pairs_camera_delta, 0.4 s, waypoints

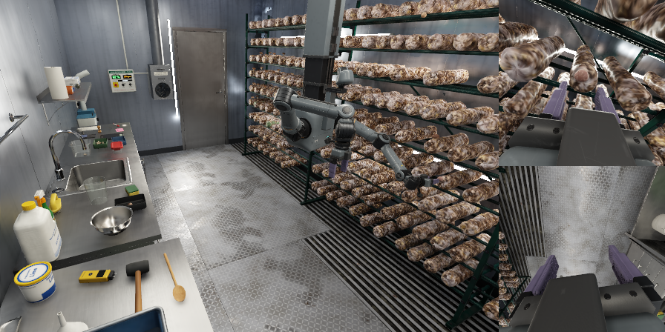R 424 29 1307, -2 91 41, -74 26 -62, 94. L 1216 92 1811, 90 -9 43, 44 23 -87, 52. Base. Camera 1823, 2 -91 -41

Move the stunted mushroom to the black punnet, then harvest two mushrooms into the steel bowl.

R: position x=+0 y=+0 z=+0 | L: position x=+80 y=-2 z=+40 rotation rx=-4.8 ry=+0.0 rz=-2.2 grip=-4 | base forward=+0 left=+0 turn_left=+0.0
